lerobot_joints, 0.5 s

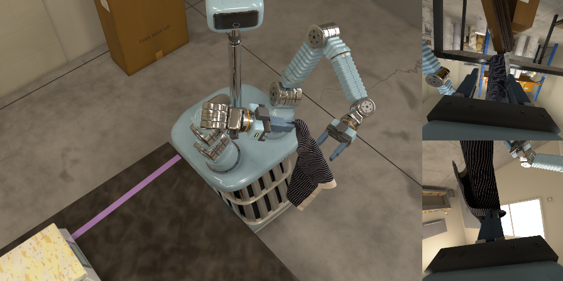R joints -9 16 -7 19 38 101 -38, 453 -202 1173, 49 79 -37, -85 53 0, 3. L joints -24 6 -19 117 72 65 -118, 445 14 841, 12 -98 -18, 99 12 0, 61. Torso joints 244. Camera 1017 -847 2250, -50 33 -80, 62 78 -6
{"right_j1.pos": -9.3, "right_j2.pos": 16.0, "right_j3.pos": -6.7, "right_j4.pos": 19.5, "right_j5.pos": 38.1, "right_j6.pos": 100.9, "right_j7.pos": -38.4, "right_grip.pos": 3, "left_j1.pos": -23.9, "left_j2.pos": 6.5, "left_j3.pos": -18.7, "left_j4.pos": 116.7, "left_j5.pos": 71.6, "left_j6.pos": 65.0, "left_j7.pos": -117.8, "left_grip.pos": 65, "t1.pos": 243.8}

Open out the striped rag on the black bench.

{"right_j1.pos": -9.2, "right_j2.pos": 16.0, "right_j3.pos": -6.7, "right_j4.pos": 19.4, "right_j5.pos": 38.3, "right_j6.pos": 100.9, "right_j7.pos": -38.5, "right_grip.pos": 3, "left_j1.pos": -30.0, "left_j2.pos": 13.4, "left_j3.pos": -12.0, "left_j4.pos": 111.9, "left_j5.pos": 78.1, "left_j6.pos": 56.5, "left_j7.pos": -116.2, "left_grip.pos": 65, "t1.pos": 243.8}
